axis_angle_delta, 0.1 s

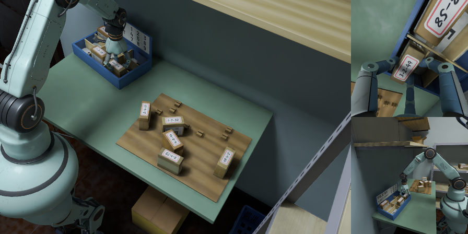R 505 51 84, -3 0 -100, 98 -19 -3, 42, tips 0 -33 147, 23 15 145, -22 15 145. Base. Camera -302 -671 1047, 57 28 -78, 53 -85 8

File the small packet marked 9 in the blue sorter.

position: 0.0 0.0 -0.1; gripper: 4.2; thumb: 0.0 -0.1 0.0; index: 0.0 0.1 0.0; middle: -0.1 0.1 0.0
base: 0.0 0.0 0.0
